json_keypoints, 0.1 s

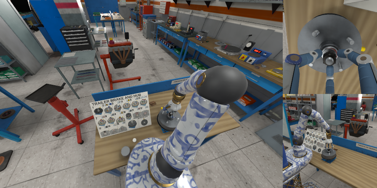R 349 -199 981, 0 1 -100, 95 -31 -1, 38, tips 0 -27 147, 23 13 147, -23 14 147. Base. Head -15 46. Camera 18 130 1616, 67 -18 -72, -26 -97 0
{"arm": {"points": [349.9, -199.8, 1101.4, 321.9, -189.9, 981.6, 377.0, -208.2, 981.3], "thumb": [0.0, -27.2, 146.9], "index": [23.2, 13.2, 146.7], "middle": [-23.4, 13.8, 146.6]}, "base": [0.0, 0.0, 0.000], "head": [-0.260, 0.799]}

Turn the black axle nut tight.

{"arm": {"points": [349.2, -199.5, 1101.2, 320.9, -204.2, 981.1, 378.1, -194.0, 981.3], "thumb": [0.0, -27.5, 146.9], "index": [23.1, 13.1, 146.8], "middle": [-23.1, 14.0, 146.5]}}
